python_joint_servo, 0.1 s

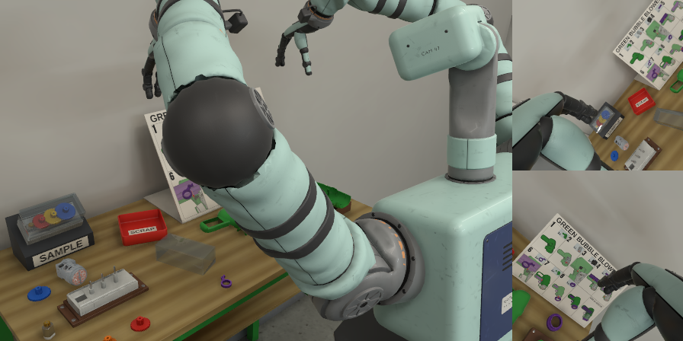R joints 141 52 -91 81 -111 99 -151, 553 -71 429, 0 0 -100, 100 0 0, 81, tips 13 -10 103, 18 89 104, 3 90 105. L joints 31 140 12 103 155 -85 53, 408 308 452, 1 0 -100, -100 0 -1, 81, tips 13 10 103, 18 -89 104, 3 -90 105. Torso joints 189. Base. Camera -259 632 674, 73 -54 -43, -59 -81 2
right.servo_j([2.460, 0.911, -1.581, 1.421, -1.943, 1.723, -2.641])
right.gripper.move(0.081)
right.move_thumb(0.013, -0.010, 0.103)
right.move_index(0.018, 0.089, 0.104)
right.move_middle(0.003, 0.090, 0.105)
left.servo_j([0.543, 2.442, 0.211, 1.804, 2.697, -1.482, 0.925])
left.gripper.move(0.081)
left.move_thumb(0.013, 0.010, 0.103)
left.move_index(0.018, -0.089, 0.104)
left.move_middle(0.003, -0.090, 0.105)
torso.move(0.189)
base.move(0.000, 0.000, 0.000)

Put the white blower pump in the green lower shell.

right.servo_j([2.463, 0.917, -1.580, 1.429, -1.943, 1.725, -2.640])
left.servo_j([0.549, 2.445, 0.211, 1.806, 2.701, -1.485, 0.928])
base.move(0.021, 0.050, 0.000)
